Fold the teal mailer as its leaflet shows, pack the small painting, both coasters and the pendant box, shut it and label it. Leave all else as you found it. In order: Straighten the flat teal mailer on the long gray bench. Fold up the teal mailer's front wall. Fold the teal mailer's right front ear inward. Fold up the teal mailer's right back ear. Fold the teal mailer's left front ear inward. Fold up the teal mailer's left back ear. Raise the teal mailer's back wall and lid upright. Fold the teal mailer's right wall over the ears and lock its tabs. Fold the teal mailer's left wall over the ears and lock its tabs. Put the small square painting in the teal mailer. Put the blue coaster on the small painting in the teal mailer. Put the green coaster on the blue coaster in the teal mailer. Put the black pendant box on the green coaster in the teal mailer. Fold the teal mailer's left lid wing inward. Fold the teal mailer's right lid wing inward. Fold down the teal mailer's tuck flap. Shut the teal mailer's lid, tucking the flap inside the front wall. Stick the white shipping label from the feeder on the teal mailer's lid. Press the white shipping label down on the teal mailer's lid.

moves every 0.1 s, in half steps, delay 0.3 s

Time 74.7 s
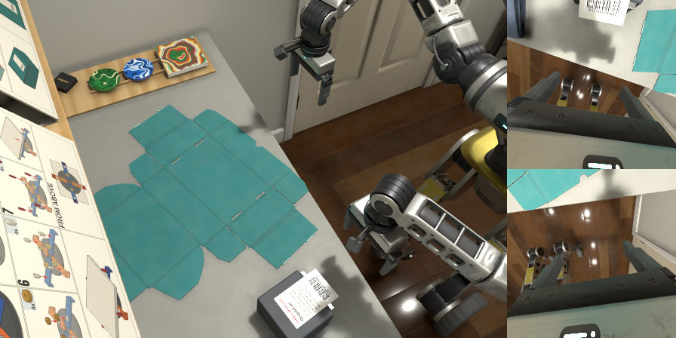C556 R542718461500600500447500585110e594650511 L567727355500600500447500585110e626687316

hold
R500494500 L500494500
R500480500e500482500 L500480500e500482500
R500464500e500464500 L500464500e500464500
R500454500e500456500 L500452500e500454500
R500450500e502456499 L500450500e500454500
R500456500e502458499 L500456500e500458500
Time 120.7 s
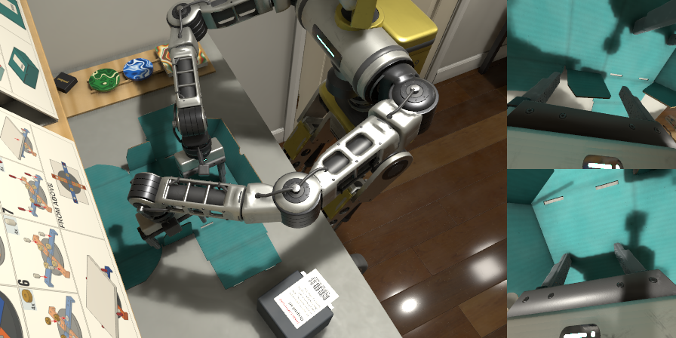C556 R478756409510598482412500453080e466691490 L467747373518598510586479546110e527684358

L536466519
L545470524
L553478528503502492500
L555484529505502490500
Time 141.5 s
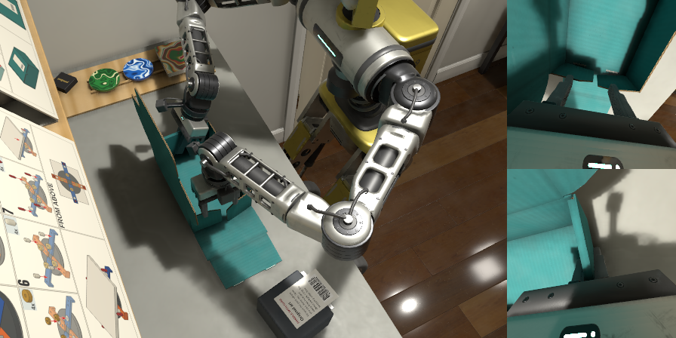C556 R457754438462590480453500588009e466693519 L489738385498600499588502547065e546680341

L539488432502422499460e569488466
L542514421502424499460e574496470
L538526419499424498460e570502476
L528540420499424498472e562510483
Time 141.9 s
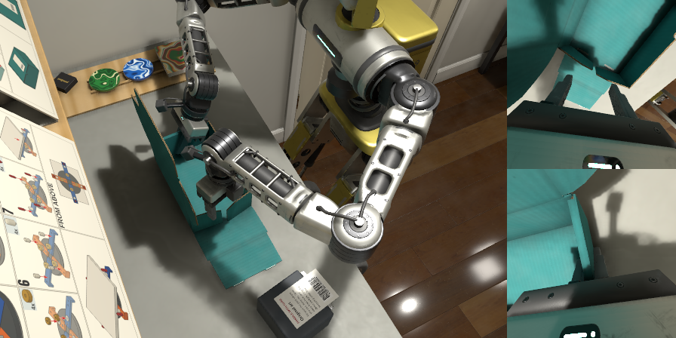C556 R457754438462590480453500588009e466693519 L493731380499600500564501577068e551678338

L520548422502424499500e552514489
L517556425502424499500e546512492
L516558427500426500500
L511566440500444500500
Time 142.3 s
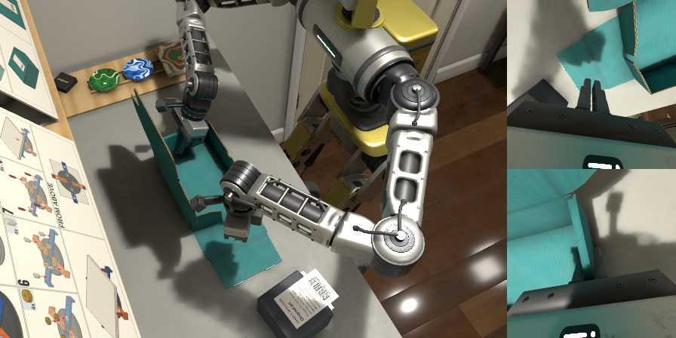C556 R457754438462590480453500588009e466693519 L502736363500600499511501599000e567678332

L507572457500464500500
L502560477499482498500
L496538495
L489518509500500500500
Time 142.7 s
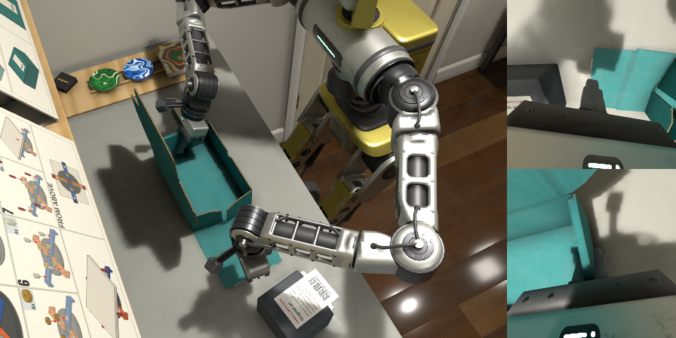C556 R457754438462590480453500588009e466693519 L506748348500600500460500592000e575682331

L488508516
L489504515
L489504515
L489498515
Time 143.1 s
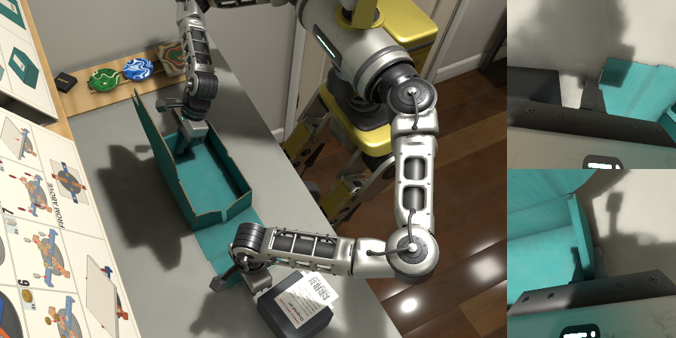C556 R457754438462590480453500588009e466693519 L506757346500600500452500588000e574685332

L488490516
L487478519
L484470522
L482464529
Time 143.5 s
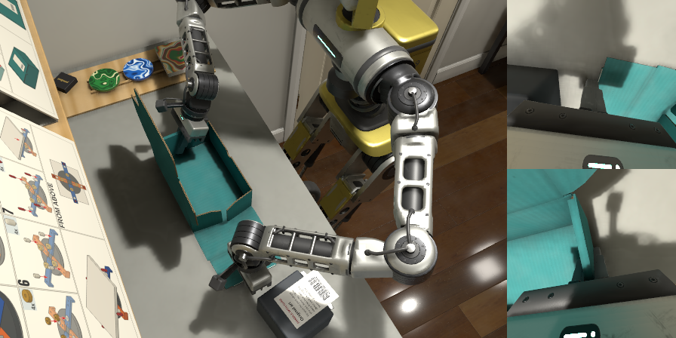C556 R457754438462590480453500588009e466693519 L506757346501600498451502587000e573685332

L478458535
L471456549
L465462560
L458482571e453496509
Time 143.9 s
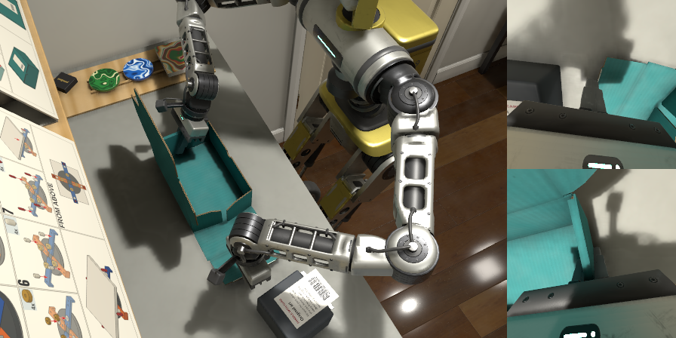C556 R457754438462590480453500588009e466693519 L505750347501600497451503587000e573683332

L460508572e448504513
L461526565e452514515
L465546551
L480568517
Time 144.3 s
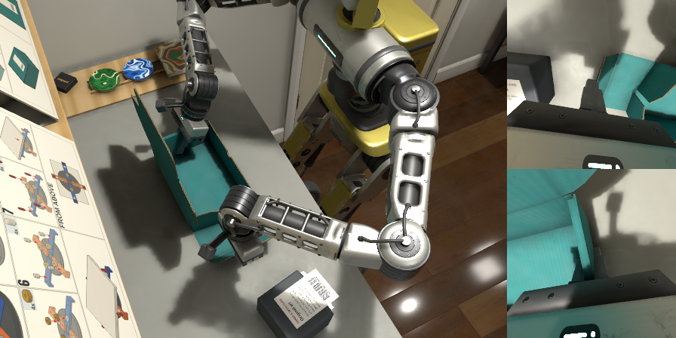C556 R457754438462590480453500588009e466693519 L501740357500600498452502588000e567680332

L499558490
L521550458
L533546434500500500520
L528538441
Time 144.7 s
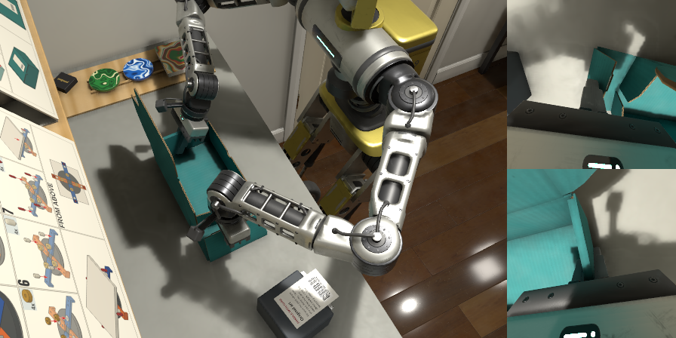C556 R457754438462591480453500588009e466693519 L495746367500600499453501588000e559684335

L515528463500500500540
L504516483502500499540
L497506497502500499535
L495506504
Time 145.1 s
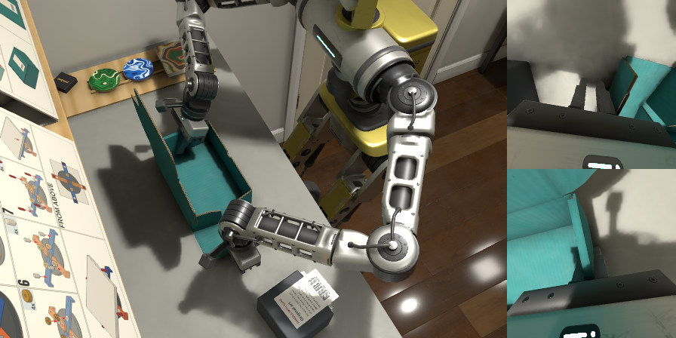C556 R457754438462591480453500588009e466693519 L501756356500600500453500588020e567686333

L492506509
L491504511
L492502512
L492494512
